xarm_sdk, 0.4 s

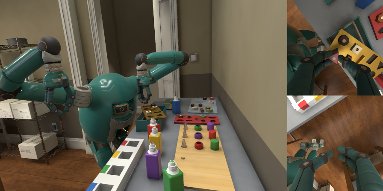R 332 -410 196, 0 0 -100, 11 -99 0, 12, tips 0 -15 145, 12 14 146, -12 14 147. L 294 54 112, 0 0 -100, 100 -8 0, 12, tips 0 15 145, 12 -15 146, -12 -14 146. Base. Camera 1017 -602 378, -72 65 -23, 68 73 -9
right.set_servo_cartesian([332.0, -410.1, 196.0, 179.9, -0.2, 6.1])
right.set_gripper_position(81)
right.move_thumb(0.0, -15.1, 144.9)
right.move_index(11.5, 13.8, 146.2)
right.move_middle(-11.5, 14.2, 146.7)
left.set_servo_cartesian([293.9, 53.8, 111.9, 179.7, 0.2, 85.6])
left.set_gripper_position(81)
left.move_thumb(0.0, 14.6, 145.1)
left.move_index(11.5, -14.6, 146.1)
left.move_middle(-11.5, -14.5, 146.2)
base.move(0.0, 0.0, 0.0)

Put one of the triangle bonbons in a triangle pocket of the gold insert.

right.set_servo_cartesian([331.7, -410.1, 196.2, 179.9, -0.2, 6.0])
right.set_gripper_position(78)
right.move_index(11.5, 13.9, 146.1)
right.move_middle(-11.5, 14.4, 146.8)
left.set_servo_cartesian([294.0, 54.1, 106.8, 179.9, 0.5, 85.6])
left.set_gripper_position(0)
left.move_thumb(0.0, 10.5, 143.2)
left.move_index(11.5, -11.8, 144.8)
left.move_middle(-11.5, -10.4, 145.0)
base.move(0.1, -0.1, 0.0)
